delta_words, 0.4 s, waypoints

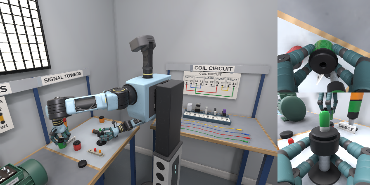R -292 622 911, -88 12 -46, -47 0 89, 42, tips 19 -28 130, 19 31 131, -19 18 131, -19 -16 131. L -531 589 812, 0 100 0, -100 0 -1, 29, tips 19 21 130, 19 -23 130, -19 -24 130, -19 22 130. Base. Camera 674, -1 29 96, 100 2 0

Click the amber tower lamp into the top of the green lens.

R right 0 tipaway 0 close 15t500530488i500452473m500455466r500542469 L right 96 up 55 away 24 ccw 11 close 15t499471486i500544473m500545472r500456472 B500500500
